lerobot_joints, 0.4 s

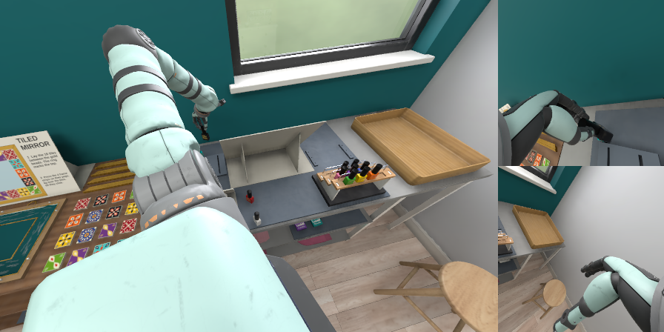R joints 117 73 -75 99 -120 102 -158, 495 -199 558, 0 0 -100, 100 0 0, 81, tips 13 -10 103, 18 89 104, 3 90 105. L joints 11 116 -64 89 94 -56 134, 178 753 199, 0 1 -100, 42 -91 -1, 12, tips 14 -27 105, 18 -51 106, 4 -51 106. Torso joints 306. Base. Head 60 48. Camera 65 70 671, 29 58 -76, 86 -50 -6
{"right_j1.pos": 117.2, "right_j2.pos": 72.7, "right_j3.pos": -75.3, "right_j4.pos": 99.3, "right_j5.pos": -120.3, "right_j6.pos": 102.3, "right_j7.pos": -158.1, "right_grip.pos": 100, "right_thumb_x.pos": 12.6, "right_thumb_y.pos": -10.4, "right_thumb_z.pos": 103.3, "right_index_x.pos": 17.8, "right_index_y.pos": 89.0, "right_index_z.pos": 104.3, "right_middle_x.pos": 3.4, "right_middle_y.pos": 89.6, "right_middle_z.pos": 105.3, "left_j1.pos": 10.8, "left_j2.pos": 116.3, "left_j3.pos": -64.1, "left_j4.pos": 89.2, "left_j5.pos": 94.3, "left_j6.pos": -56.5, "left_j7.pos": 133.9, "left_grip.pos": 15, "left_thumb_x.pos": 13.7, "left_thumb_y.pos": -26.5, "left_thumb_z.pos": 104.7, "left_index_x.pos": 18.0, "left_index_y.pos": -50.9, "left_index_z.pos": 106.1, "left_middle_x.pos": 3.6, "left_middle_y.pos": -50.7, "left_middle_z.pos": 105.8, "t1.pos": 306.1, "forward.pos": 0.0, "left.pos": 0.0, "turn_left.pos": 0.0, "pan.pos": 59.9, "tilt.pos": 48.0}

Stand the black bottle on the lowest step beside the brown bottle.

{"right_j1.pos": 116.6, "right_j2.pos": 72.8, "right_j3.pos": -75.3, "right_j4.pos": 99.8, "right_j5.pos": -120.3, "right_j6.pos": 101.9, "right_j7.pos": -157.5, "right_grip.pos": 100, "right_thumb_x.pos": 12.6, "right_thumb_y.pos": -10.3, "right_thumb_z.pos": 103.3, "right_index_x.pos": 17.8, "right_index_y.pos": 89.0, "right_index_z.pos": 104.3, "right_middle_x.pos": 3.4, "right_middle_y.pos": 89.6, "right_middle_z.pos": 105.3, "left_j1.pos": 15.8, "left_j2.pos": 126.8, "left_j3.pos": -61.1, "left_j4.pos": 108.0, "left_j5.pos": 87.9, "left_j6.pos": -57.1, "left_j7.pos": 133.6, "left_grip.pos": 0, "left_thumb_x.pos": 14.4, "left_thumb_y.pos": -40.4, "left_thumb_z.pos": 100.2, "left_index_x.pos": 17.2, "left_index_y.pos": -41.7, "left_index_z.pos": 103.1, "left_middle_x.pos": 4.1, "left_middle_y.pos": -45.3, "left_middle_z.pos": 103.5, "t1.pos": 309.7, "forward.pos": -0.1, "left.pos": 0.0, "turn_left.pos": 0.0, "pan.pos": 59.8, "tilt.pos": 47.9}
